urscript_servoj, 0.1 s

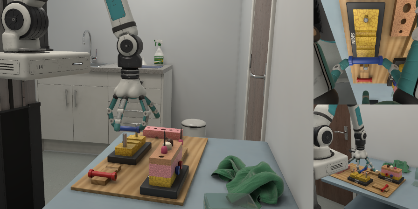R joints -13 28 134 -1 19 57, 417 84 901, 0 -1 -100, 74 -67 1, 158, tips 0 -119 127, 110 -36 130, 27 36 147, -69 95 129, -44 -14 147. Torso joints 760. Camera 960 -821 1170, -43 88 -19, 90 45 2
servoj([-0.2330, 0.4811, 2.3302, -0.0207, 0.3272, 0.9875])
rq_move(0)
set_thumb([0.000, -0.119, 0.127])
set_index([0.110, -0.036, 0.130])
set_middle([0.027, 0.036, 0.147])
set_ring([-0.069, 0.095, 0.129])
set_little([-0.044, -0.014, 0.147])
set_torso([0.760])

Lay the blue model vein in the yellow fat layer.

servoj([-0.2494, 0.5689, 2.3074, -0.0024, 0.2617, 0.9861])
rq_move(1)
set_index([0.111, -0.036, 0.129])
set_middle([0.014, 0.024, 0.143])
set_ring([-0.069, 0.095, 0.130])
set_little([-0.028, -0.005, 0.143])
